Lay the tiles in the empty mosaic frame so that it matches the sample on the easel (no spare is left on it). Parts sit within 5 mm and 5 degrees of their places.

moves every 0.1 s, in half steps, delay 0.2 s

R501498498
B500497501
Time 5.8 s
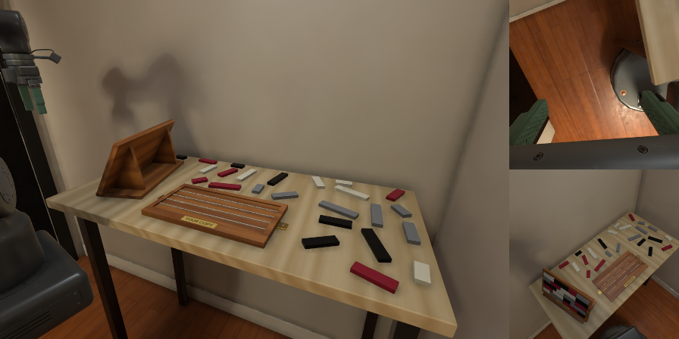C521 R334530445500600500581500441110e366442364

B501487503
B502475506
B502462509
B503452511
B503444513
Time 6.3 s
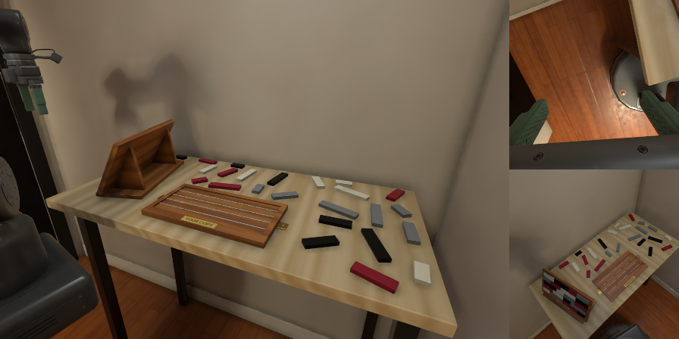C521 R338530441500600500581499442110e370442361

B504439514
B504436515
B505436516
B504439515
B504444513
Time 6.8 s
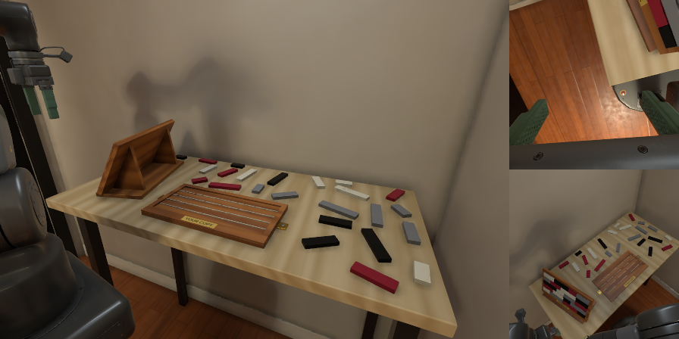C521 R362530420500600500585500447110e399442341

B503451511
B503461510
B502473507
R499502501 B501485504
hold
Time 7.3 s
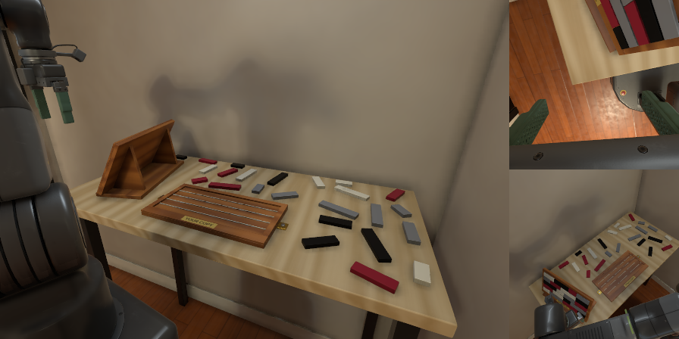C521 R378530408500600500587500450110e417442331

hold
hold
hold
hold
R521500507500500500460
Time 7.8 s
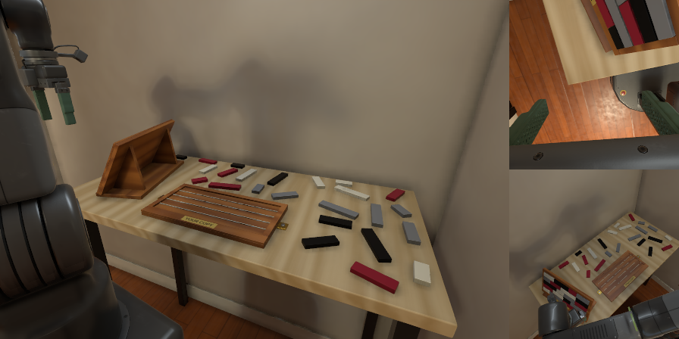C521 R379530407500600500587500450110e420442330

R544502515500500500460
R570506526500500500460
R589508534500500500460
R601508540500500500460
R601508540500500500471
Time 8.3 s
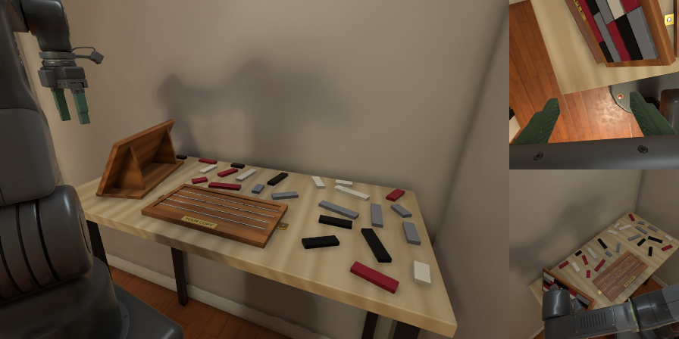C521 R390531411500600500587499450072e422442330

R601508540
R601508540501502499500
R601510540
R599510538
R599514541
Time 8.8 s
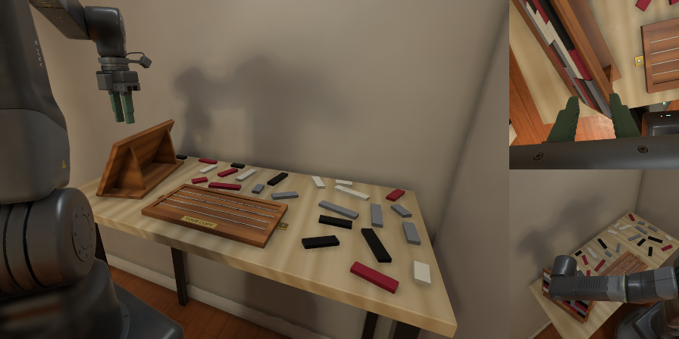C521 R419534423500600499586500450035e428443337

R597520544
R587532549
R578544551
R566560556
R556568557
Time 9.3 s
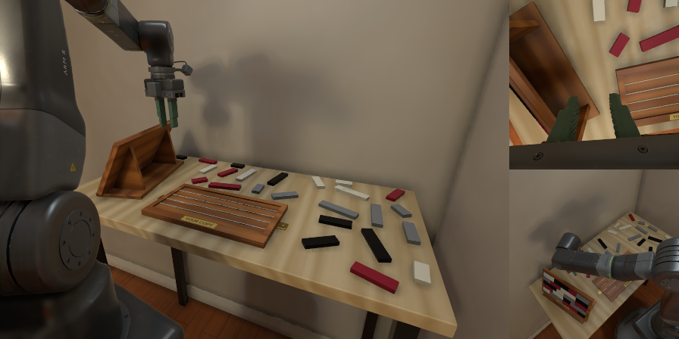C521 R442540434500600499586500450035e432446348

R546574559503502500500
R542578558
R539580555
R537578553
R530568543
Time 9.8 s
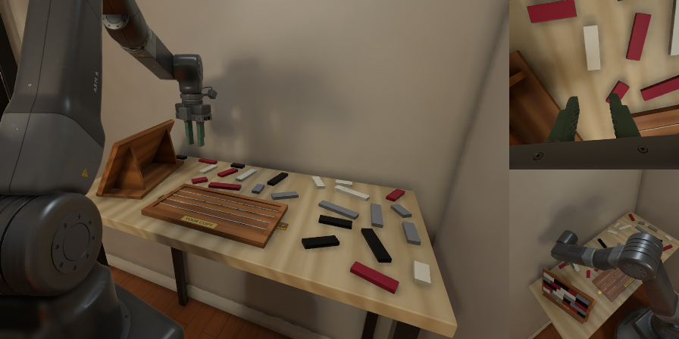C521 R455560450500600500586500449035e437456368

R522556529
R510540515
R504526504
R501512499
hold
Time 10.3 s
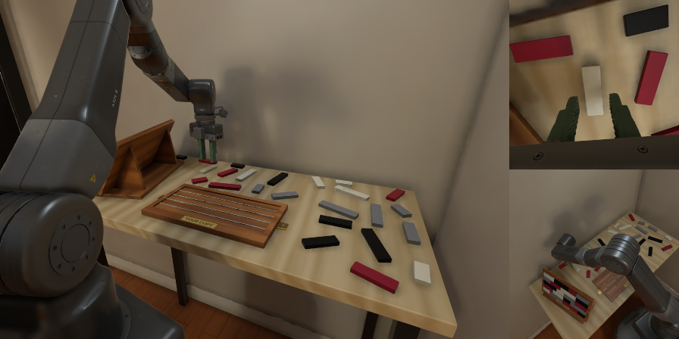C521 R461576459500600500586500449035e440468383

hold
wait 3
R500496497
hold
hold
R501498496
